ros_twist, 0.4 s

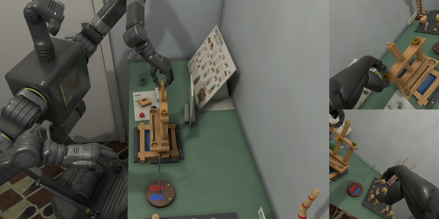R 371 -313 311, 38 18 -91, 82 38 42, 46, tips 15 16 124, 24 77 125, 6 77 125, -10 40 66, -21 39 59. L 420 127 295, 0 1 -100, -100 -2 0, 16, tips 16 -31 124, 23 -62 125, 6 -63 125, -10 -42 56, -22 -41 51. Base. Camera 680 -717 1021, -20 68 -71, 96 28 0

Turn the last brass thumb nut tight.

right_twist: {linear: {x: 0.000, y: 0.000, z: 0.000}, angular: {x: 0.00, y: 0.00, z: 0.00}}
right_gripper: {position: 0.046}
right_thumb: {thumb_x: 0.000, thumb_y: 0.000, thumb_z: 0.000}
right_index: {index_x: 0.000, index_y: 0.000, index_z: 0.000}
right_middle: {middle_x: 0.000, middle_y: 0.000, middle_z: 0.000}
right_ring: {ring_x: 0.000, ring_y: 0.000, ring_z: 0.000}
right_little: {little_x: 0.000, little_y: 0.000, little_z: 0.000}
left_twist: {linear: {x: 0.000, y: 0.002, z: 0.000}, angular: {x: 0.02, y: 0.00, z: -1.71}}
left_gripper: {position: 0.002}
left_thumb: {thumb_x: 0.000, thumb_y: 0.000, thumb_z: 0.000}
left_index: {index_x: 0.000, index_y: 0.000, index_z: 0.000}
left_middle: {middle_x: 0.000, middle_y: 0.000, middle_z: 0.000}
left_ring: {ring_x: 0.000, ring_y: -0.003, ring_z: -0.001}
left_little: {little_x: -0.001, little_y: -0.003, little_z: -0.003}
cmd_vel: {linear: {x: 0.000, y: 0.000}, angular: {z: 0.000}}
